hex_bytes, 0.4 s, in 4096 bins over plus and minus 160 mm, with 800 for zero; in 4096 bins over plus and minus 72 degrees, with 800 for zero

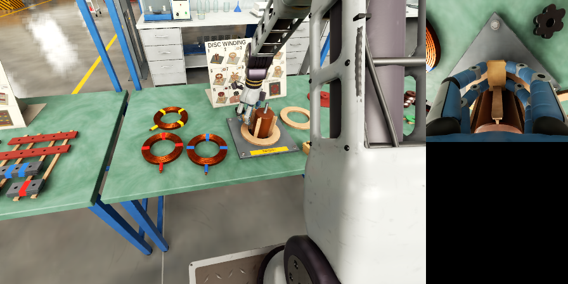R 145 462 587, 0 100 -1, 59 1 81, 26, tips 19 -22 146, 18 20 146, -18 21 146, -18 -21 146. Base. Camera 1374, 0 72 69, 100 0 0

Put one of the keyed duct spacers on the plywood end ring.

8028018B8800800800E99800800800800800800800800800800800800800800800
